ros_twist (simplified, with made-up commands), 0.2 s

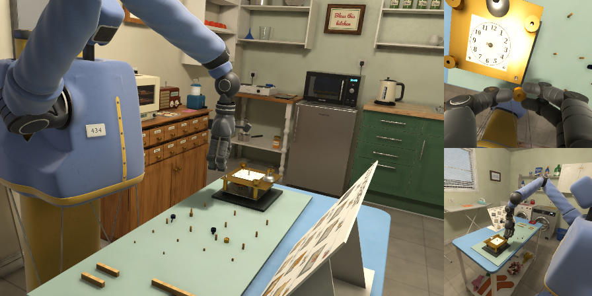R 550 118 110, 0 -1 -100, 34 -94 1, 13, tips 0 -19 158, 15 16 160, -15 17 160. Base. Camera 1141 -782 472, -53 81 -26, 82 57 8

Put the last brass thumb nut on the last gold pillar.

twist: {linear: {x: 0.055, y: 0.047, z: 0.019}, angular: {x: 0.00, y: 0.02, z: 0.46}}
gripper: {position: 0.000}
thumb: {thumb_x: 0.000, thumb_y: 0.000, thumb_z: 0.000}
index: {index_x: 0.000, index_y: 0.000, index_z: 0.000}
middle: {middle_x: 0.000, middle_y: 0.000, middle_z: 0.000}
cmd_vel: {linear: {x: 0.000, y: 0.000}, angular: {z: 0.00}}
